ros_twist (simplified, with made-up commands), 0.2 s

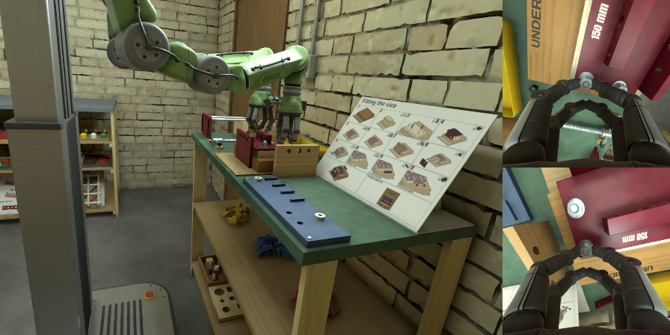R 578 -87 953, 0 0 -100, 21 98 0, 11, tips 18 -13 146, 18 14 146, -18 5 143, -18 -5 143. L 555 95 952, 0 0 -100, -97 -24 0, 11, tips 18 13 146, 18 -14 146, -18 -5 143, -18 5 143. Base. Camera 92 -975 1153, 37 88 -29, 93 -36 8

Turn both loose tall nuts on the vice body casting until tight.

right_twist: {linear: {x: -0.020, y: -0.028, z: 0.001}, angular: {x: 0.00, y: 0.00, z: -1.98}}
right_gripper: {position: 0.000}
right_thumb: {thumb_x: 0.000, thumb_y: -0.014, thumb_z: 0.007}
right_index: {index_x: 0.000, index_y: 0.017, index_z: 0.007}
right_middle: {middle_x: 0.000, middle_y: 0.019, middle_z: 0.010}
right_ring: {ring_x: 0.000, ring_y: -0.018, ring_z: 0.012}
left_twist: {linear: {x: 0.037, y: 0.000, z: 0.003}, angular: {x: 0.00, y: 0.00, z: -1.97}}
left_gripper: {position: 0.000}
left_thumb: {thumb_x: 0.000, thumb_y: 0.010, thumb_z: 0.012}
left_index: {index_x: 0.000, index_y: -0.015, index_z: 0.011}
left_middle: {middle_x: 0.000, middle_y: -0.024, middle_z: 0.022}
left_ring: {ring_x: 0.000, ring_y: 0.025, ring_z: 0.017}
cmd_vel: {linear: {x: 0.000, y: 0.000}, angular: {z: 0.00}}
